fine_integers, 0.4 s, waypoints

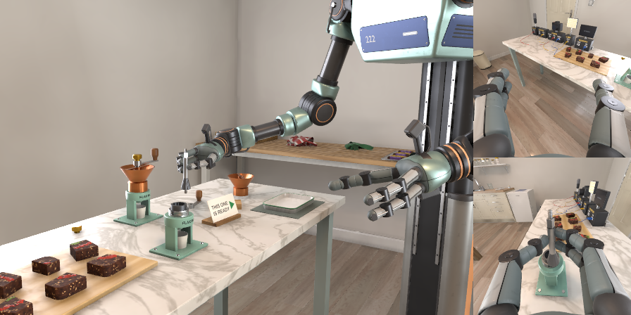R 586 -224 213, 77 62 -18, 63 -78 0, 7, tips 0 -13 145, 12 11 147, -12 11 147. L 491 341 260, 92 -26 -29, -27 -96 -2, 126, tips 0 75 145, 12 -74 147, -12 -74 147. Base. Camera 920 863 422, -40 -90 -16, -92 40 1
58554,-22357,21318,-20106,-7052,-16783,653,0,-1263,14521,1151,1099,14665,-1152,1100,14696,49082,34085,25995,23888,-3574,17730,12610,0,7515,14544,1151,-7408,14653,-1152,-7408,14653,0,0,0

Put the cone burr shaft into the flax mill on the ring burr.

61373,-18722,22058,-19757,-7455,-16544,0,0,-37,14017,1151,251,14338,-1151,60,14303,49135,34145,25951,23883,-3580,17738,12610,0,7516,14544,1151,-7410,14652,-1152,-7410,14652,1,-2,1
